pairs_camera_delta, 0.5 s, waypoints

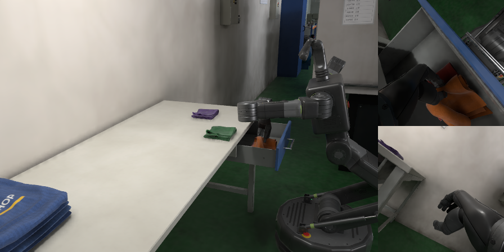R 628 -100 2232, -63 60 49, -67 -74 4, 34, tips 15 22 124, 21 72 126, 4 72 125, -12 71 122, -27 74 109. L 445 86 1818, -17 98 -12, -38 -17 -91, 6, tips 14 -31 125, 22 -52 126, 5 -52 127, -13 -48 122, -28 -49 109. Base. Camera 1405, -3 -94 -33

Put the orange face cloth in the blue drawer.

R: position x=+0 y=+0 z=+0 rotation rx=+0.0 ry=+0.0 rz=+0.1 grip=+1 thumb thumb_x=+0 thumb_y=+0 thumb_z=+0 index index_x=+0 index_y=+0 index_z=+0 middle middle_x=+0 middle_y=+0 middle_z=+0 ring ring_x=+0 ring_y=-1 ring_z=+0 little little_x=+0 little_y=+0 little_z=+0 | L: position x=+25 y=-20 z=+59 rotation rx=+3.3 ry=+0.3 rz=-1.3 grip=-5 thumb thumb_x=+7 thumb_y=-46 thumb_z=-24 index index_x=-4 index_y=+26 index_z=-13 middle middle_x=+0 middle_y=+16 middle_z=-9 ring ring_x=+0 ring_y=+0 ring_z=+0 little little_x=+0 little_y=-1 little_z=+0
